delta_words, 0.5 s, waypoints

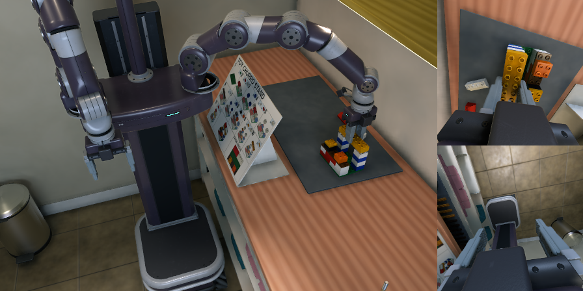R -343 751 765, 0 100 0, -96 0 -27, 94. L 409 858 985, 1 100 1, -94 1 -33, 30. Base. Camera 975, -4 66 75, 100 6 0

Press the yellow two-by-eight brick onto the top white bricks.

L down 4 ccw 1 close 30 B500500500
